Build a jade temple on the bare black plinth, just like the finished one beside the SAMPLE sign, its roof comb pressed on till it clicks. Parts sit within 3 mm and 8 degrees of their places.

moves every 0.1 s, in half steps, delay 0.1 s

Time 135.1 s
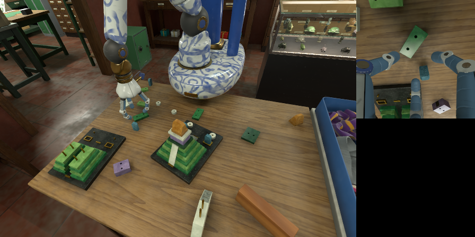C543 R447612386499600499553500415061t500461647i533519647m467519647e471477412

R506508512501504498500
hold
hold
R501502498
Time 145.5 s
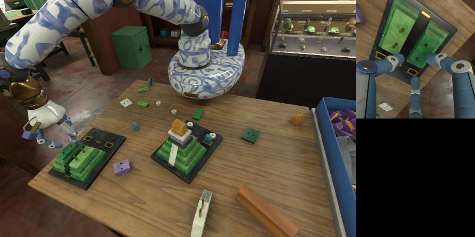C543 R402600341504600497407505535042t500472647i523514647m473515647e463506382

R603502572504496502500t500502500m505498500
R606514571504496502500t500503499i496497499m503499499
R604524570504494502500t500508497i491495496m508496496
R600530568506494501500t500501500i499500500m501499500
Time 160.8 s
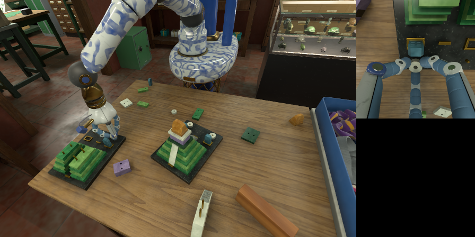C543 R428617357499600498437501578019t500483646i515508646m485508646e483510400

R500508500
R500510500
R500510500
R500508500
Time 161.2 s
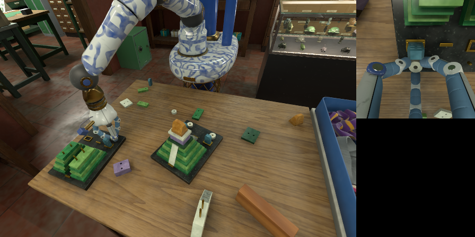C543 R428619357499600498437501578019t500483646i515508646m485508646e482511399

R500508500
R500508500
R500508500i490495495
R500506500
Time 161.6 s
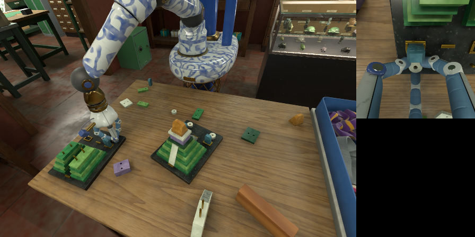C543 R428620357499600498437500578019t500483646i515508646m485508646e482512399

R500500500
hold
hold
hold
hold
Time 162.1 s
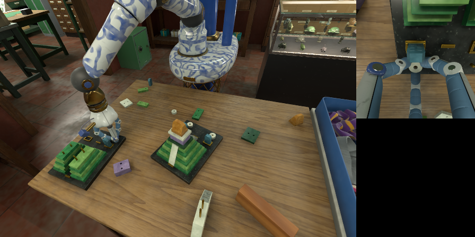C543 R428620357499600498437501578019t500483646i515508646m485508646e482512399

hold
Rt500506497i492496496m507495496
Rt500502499i497499499m502498499
R499500502t500499500i501500500m499500500
Rt500499500i501501500m499501500
Rt500498500i502501500m499501500
R500500500t500498500i502501500m498502500
Rt500496500i504502500m496503500
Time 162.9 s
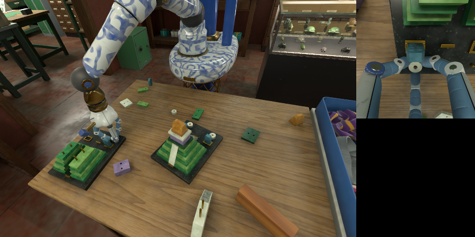C543 R428620357499600498437501578023t500480646i517509646m484509646e482512399

Ri503502500m496503500
Rm498501500
hold
R502496501t500498500i502501500m498501500
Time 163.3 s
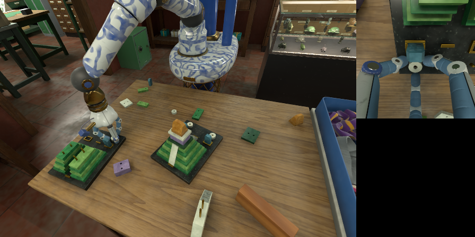C543 R428620357499600498437501578030t500477646i520511646m480511646e482512399

R505480503t500497500i502502500
R515462510500498500500t500498500m498501500
R542456532500496500500
R571458550500492500500
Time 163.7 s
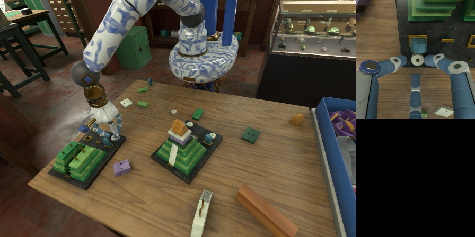C543 R430615358499600498436501577034t500474646i522513646m479512646e483509400

R594470563503490499500
R606482571503488499500
R608494575503488499500
R610500576504488497500
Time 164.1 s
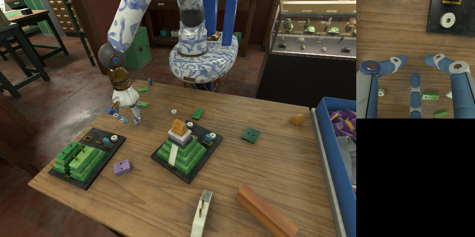C543 R450610372498600498431501572035t500474646i522513646m478512646e495492408

R610504576504488497500
R608508575504488497500
R599512570503490499500
R590514561503490499500
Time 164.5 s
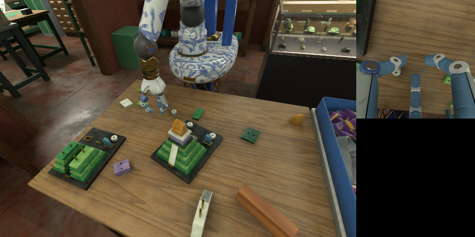C543 R472611387499600498425500566035t500474646i522513646m478512646e504481417

R567516546503492499500
R545514531
R523508518503498499500
hold
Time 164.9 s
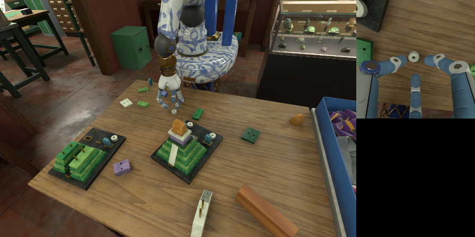C543 R485614396499600499422500563035t500474646i522513646m478512646e509478421

R500500500501500498500
hold
hold
R501516498
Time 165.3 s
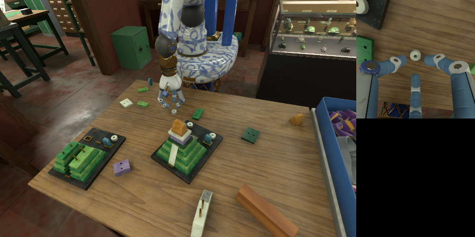C543 R486614396500600500422500562035t500474646i522513646m478512646e509478421

R499532497
R499540497501498498500
R500538500
R500528500
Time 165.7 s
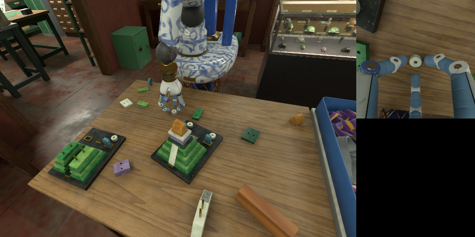C543 R485621396500600501421500562035t500474646i522513646m478512646e506481416

R500520500t500502500i498499500m501499500
R500510500t500505500i496498500m503498500
hold
Rt500505500i496498500m503498500
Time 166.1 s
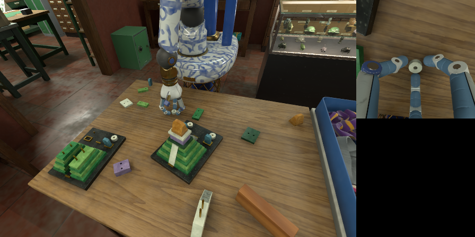C543 R485624396500600500421500562030t500478646i520512646m480511646e502484413

Rt500505500i496498500m503498500
Ri496498500m503498500
Rt500505500i496498500m503498500
Rt500499500i496497500m500501500
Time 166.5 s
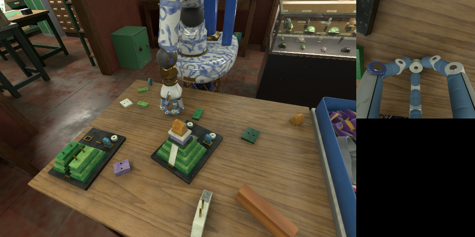C543 R485624396501600500421500562022t500483647i516510647m483510646e502484413

Rt500502499i497498499m503499499
Rt500506497i493496496m508496496
R500498500t500510495i490494494m511493494
R496484498t500509496m510494495
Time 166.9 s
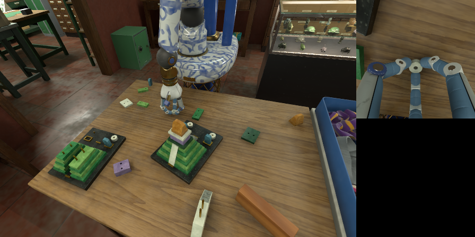C543 R486624396501600500421500562019t500483646i515509646m484509646e502484413

R488470497
R464462487500504500500
R434460475499506502500
R410466465500508500500
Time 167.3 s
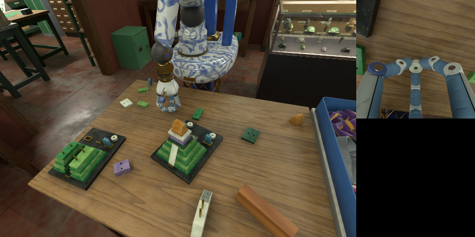C543 R480618394501600500422501563019t500484646i514509646m484509646e504482416

R397476461500508500500
R387484459500508500500
R385490458499508502500
R387494459499508502500
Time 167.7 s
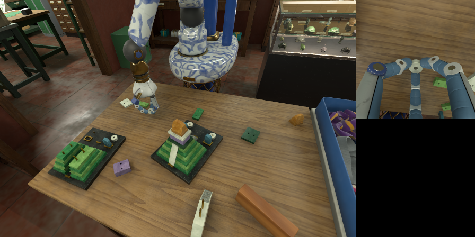C543 R458613386501600500426501567019t500484646i514509646m484509646e498484414

R389496459499510502500
R387498459497510501500
R387502459497508501500
R387506459499508502500
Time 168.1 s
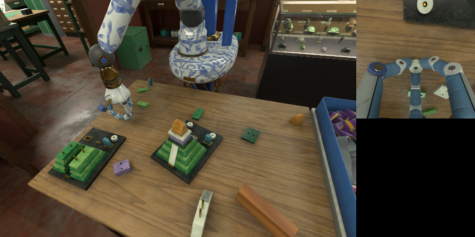C543 R434612377501600500431501572019t500484646i514509646m484509646e487494409

R389506458499508502500
R398508462496508503500
R409510467496508503500
R432512476497506501500
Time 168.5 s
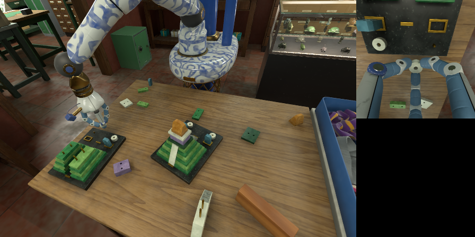C543 R412614369500600500435500576019t500484646i514509646m484509646e474508405

R455512483497504501500
R478506490m509493496
hold
R500500500
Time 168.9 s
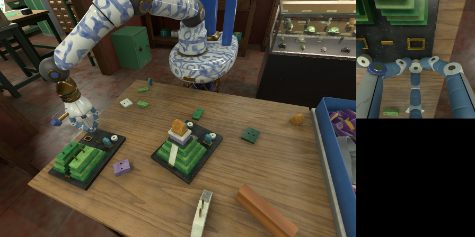C543 R404616366500600499437501578019t500484646i514509646m483509646e466518405

hold
hold
R500502500497502501500
R500504500
R500506500
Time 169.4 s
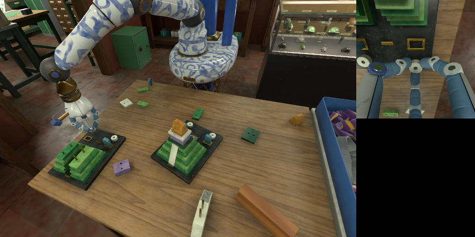C543 R404616366500600498437501578019t500484646i514509646m483508646e466518405

R500508500498500499500
R500508500i492494496m510494495
R499510502
R500510500
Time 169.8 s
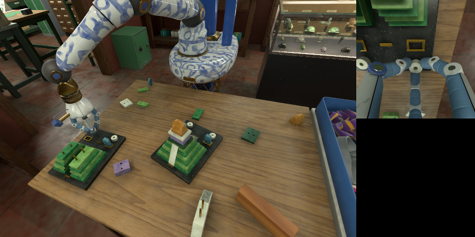C543 R404617366500600497438502578019t500484646i514509646m483508646e466518405

R500510500
R500508500
R500508500
R500508500
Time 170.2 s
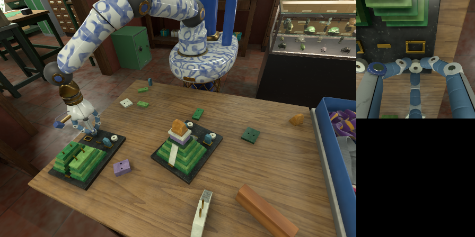C543 R404620366500600497438502578019t500484646i514509646m483509646e465519405

R500508500
hold
R500500500
hold
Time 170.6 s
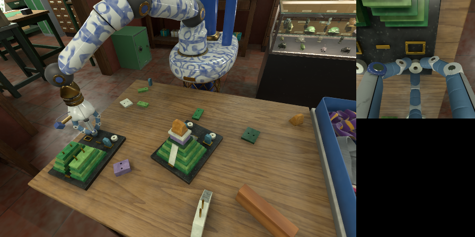C543 R403620366500600497438502578018t500484646i514509646m484508646e465520405

hold
hold
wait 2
Rt500504498i496497498m505497498
Rt500499500i499500500m501500500
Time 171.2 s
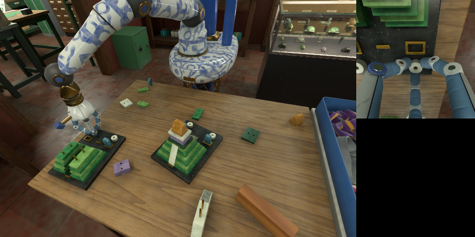C543 R403620366500600497438502578019t500484646i515509646m484508646e465520405

Ri501500500m499500500
Rt500499500i501501500m498501500
Rt500498500i502501500m498501500
Rt500498500i503502500m497502500
Rt500496500i504503500m496502500
Rt500497500i504503500m496502500
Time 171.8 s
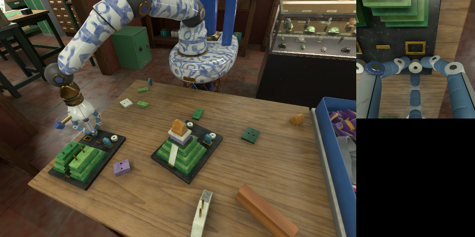C543 R403620366500600497438502578024t500480646i517510646m482509646e465520405

hold
Ri502501500m497502500
R504490500t500493500i507504500m492505501
R513472502t500488500i512507500m486509501
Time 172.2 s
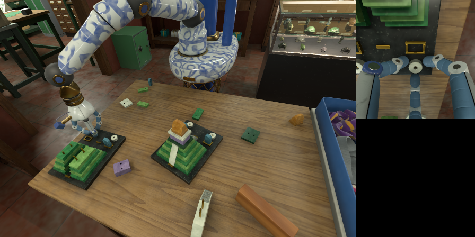C543 R403620366500600497438502578031t500478646i520512646m479511645e465520405

R534460508500496500500t500486500i512507501
R569460518502492501500t500490500i508504501m494504501
R600468524502488501500m499501500
R616476527503486499500
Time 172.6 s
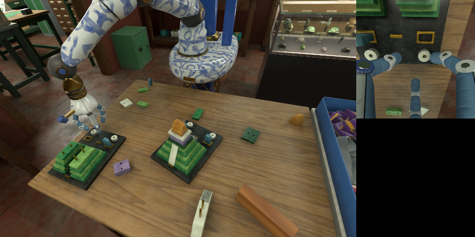C543 R411614368499600497436502576059t500464646i532519647m466519646e471510406

R624484529503484499500
R627490531503484499500
R629494531503484499500
R627496532503486499500
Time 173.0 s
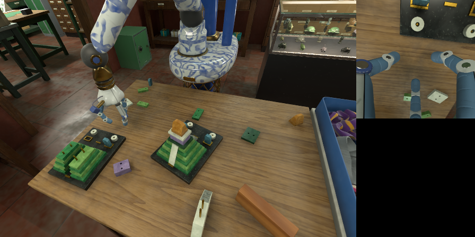C543 R436610373499600497428501569061t500462646i533519647m467519646e487493409

R627500531503486499500
R627502531503484499500
R626502530504484497500
R625504532504484497500
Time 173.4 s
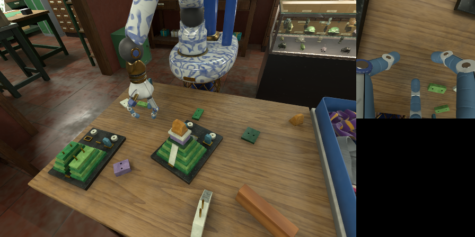C543 R463610380499600498420500561061t500462646i533519647m467519646e501483415

R625506532503486499500
R627508531503486499500
R618510528503486499500
R608512525503486499500
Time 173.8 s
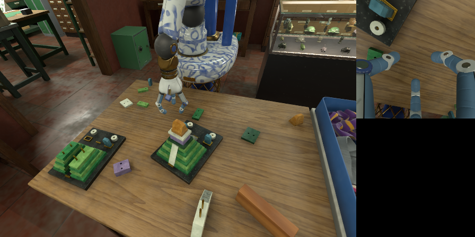C543 R489611386499600499414500552061t500462646i533519647m467519646e513478420

R592512522501488498500
R566510516501492498500
R538508509
R516504503
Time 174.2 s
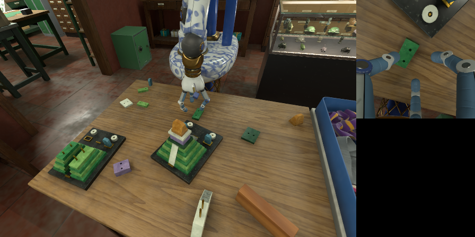C543 R509614391499600500410500544061t500462646i533519647m467519646e523477422

hold
hold
hold
R500516500
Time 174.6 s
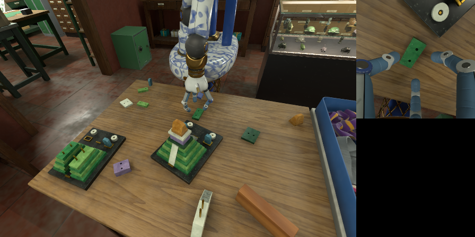C543 R511614391500600500410500544061t500462646i533519647m467519646e524478422

R500532500
R500540500
R500538500
R500530500
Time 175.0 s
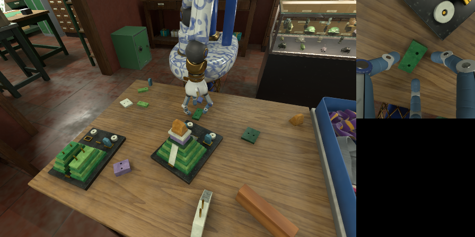C543 R511620391500600500410500544061t500462646i533519647m467519646e522481417

R500520500t500503500i497498500m502499500
Rt500505500i495497500m504498500
hold
R502502501t500505500i496498500m504498500
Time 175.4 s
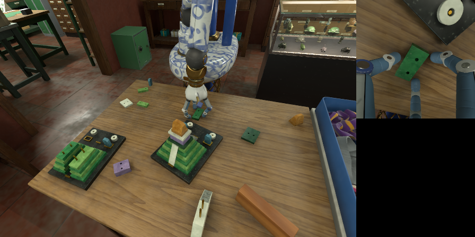C543 R511624391500600500410500544057t500464646i531518647m468518646e520484413

Rt500505500i495498500m504498500
Rt500505500i495497500m504498500
Rt500499500m504498500
Rt500498500i496497500m504498500
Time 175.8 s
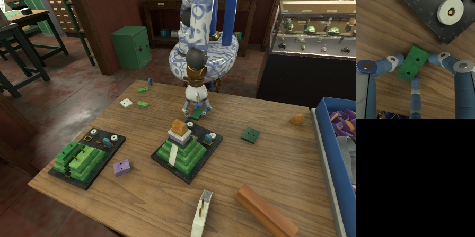C543 R511624391500600500410500544047t500470647i528516647m473516646e520484413

Ri496497500m504497500
Ri495497500m504497500
Rm504497500
Ri495497500m504497500
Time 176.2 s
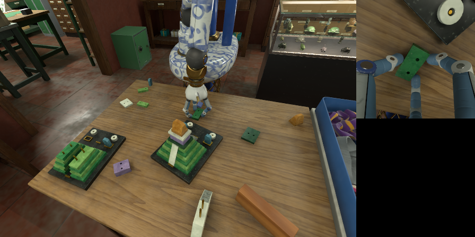C543 R511624391500600500410500544043t500468647i525515647m477514646e520484413

Ri495497500m499500500
hold
Ri495497500
Ri495497500
Ri495497500
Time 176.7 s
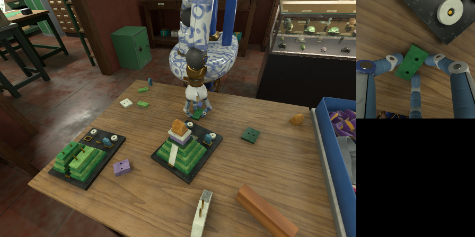C543 R511624391500600500410500544040t500467647i522513647m478513647e520484413

Ri494497499
Ri494496499
Rt500503499i496497498m503498499
Rt500508498i492494496m509495497
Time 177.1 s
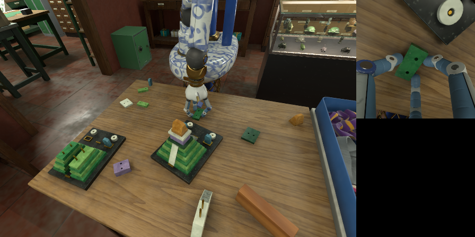C543 R511624391500600500410500544038t500467647i519512647m477513647e520484413

Rt500513496i487491493m515491494
Rt500515495i486490492m514491493
Rt500516495i489490494m509491495
R498498499t500515495i495490496m503492497
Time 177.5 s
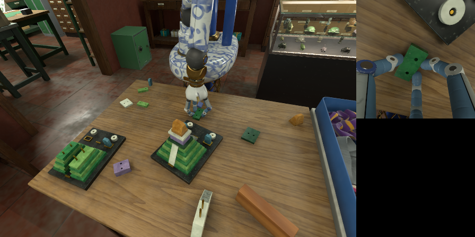C543 R511625391500600500410500544026t500468646i511510644m487511644e520484413

R494484499500498500500i493491495m506493496
R486468497
R461456492
R433452483
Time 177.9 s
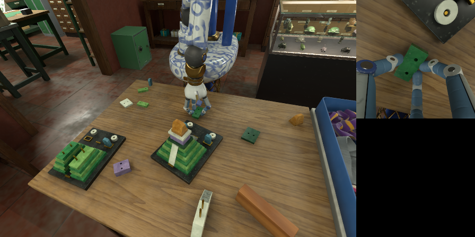C543 R509621391500600500410500543024t500469646i509510643m489510643e520482416

R407454477500498500500
R391460476
R385466476498498499500
R382470474498498499500
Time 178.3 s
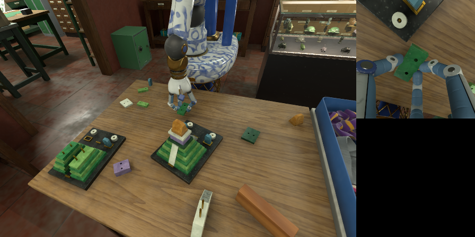C543 R492612387500600500409501542024t500469646i508510643m490510642e513478420

R382472474500498500500
R382474472500498500500
R382476472498496499500i495489495m504493497
R380478473
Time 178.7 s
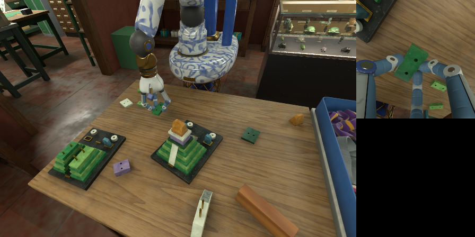C543 R467606381501600499409502541023t500469646i508510643m490510642e501480419

R380480473498498499500
R380482473
R382484474498498499500
R380484473
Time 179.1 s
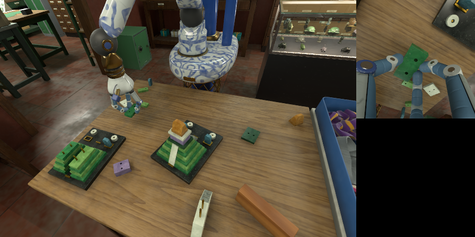C543 R442602376503600499408503539023t500468646i508510643m490510642e488486415

R382486474497498501500
R382488474497498501500
R390490475497498501500
R402492477497498501500
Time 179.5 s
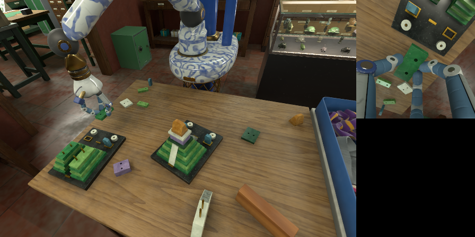C543 R416598370503600499407504538023t500468646i508510643m490510642e473498412

R426498482497498501500
R452502488
R477502493
hold
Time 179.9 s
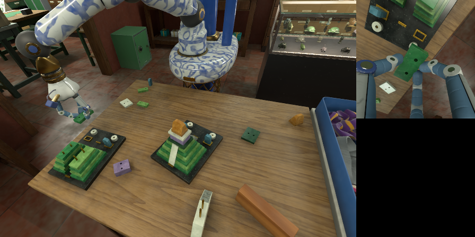C543 R400598367504600498407504536023t500468646i508510643m490510642e462511412

Ri496488495m503492497
hold
hold
hold
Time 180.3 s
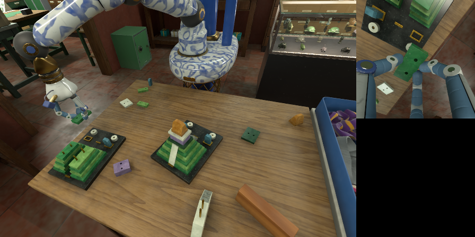C543 R399598366503600498407504536023t500468646i508510643m490510642e461512412

B502502500
B509506500
B518513500
B526519500
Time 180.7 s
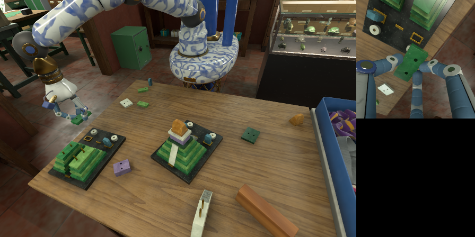C543 R400598364503600497407504536023t500468646i508510643m490510642e462512410

B531524500
B536527501
B538528501
Ri496487496 B536526500
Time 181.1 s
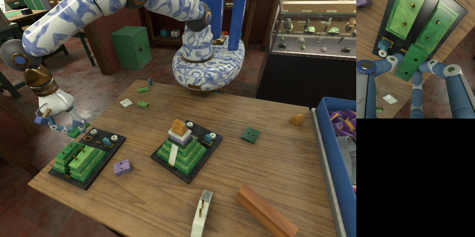C543 R405598347503600497407504536023t500468646i508510643m490510642e466512395

B532523500
B526520500
B517513500
B509506500
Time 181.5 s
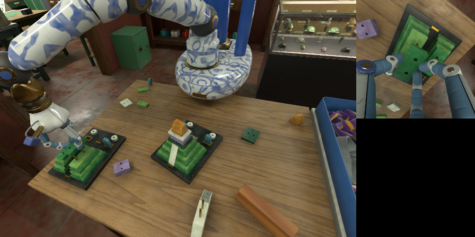C543 R409598331503600498407504536023t500468647i508510643m490510642e470512379

hold
Rm502492498
hold
hold
